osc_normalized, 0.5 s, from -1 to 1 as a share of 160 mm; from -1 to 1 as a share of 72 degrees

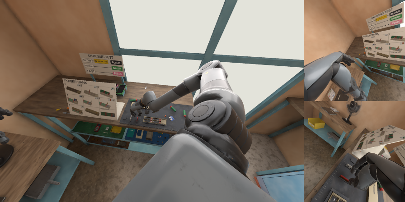R 499 -276 916, -1 0 -100, 80 60 -1, 14, tips 17 31 124, 25 62 125, 6 62 124, -13 40 67. L 538 176 1288, 0 0 -100, -100 0 0, 96, tips 17 13 122, 29 -106 123, 6 -107 125, -18 -107 121. Base. Head -44 49. Camera 106 -55 1579, 47 -46 -75, -70 -72 0

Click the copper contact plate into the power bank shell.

[-0.051, 0.050, -0.178, 0.000, 0.000, 0.007, 0.70, 0.000, 0.000, 0.000, 0.000, 0.000, 0.000, 0.000, 0.000, 0.000, 0.000, 0.000, 0.000, 0.000, 0.000, 0.000, 0.000, 0.000, 0.000, -1.00, 0.000, 0.000, 0.000, 0.000, 0.000, 0.000, 0.000, 0.000, 0.000, 0.000, 0.000, 0.000, 0.000, 0.000, 0.000, 0.000, 0.000]
